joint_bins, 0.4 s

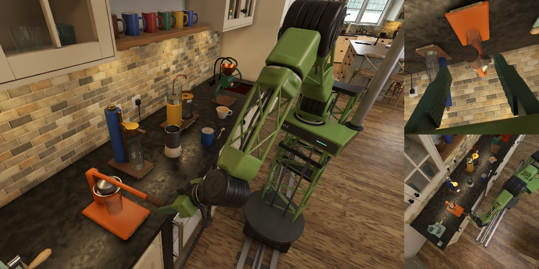R joints -10 52 91 112 -50 -50, 1001 -12 256, 27 -67 -69, 93 37 0, 60. Torso joints 907. Base. Camera 1228 359 816, -57 -60 -56, -75 65 6

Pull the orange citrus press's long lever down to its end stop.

124 121 129 140 126 119 146 128 128 128 128
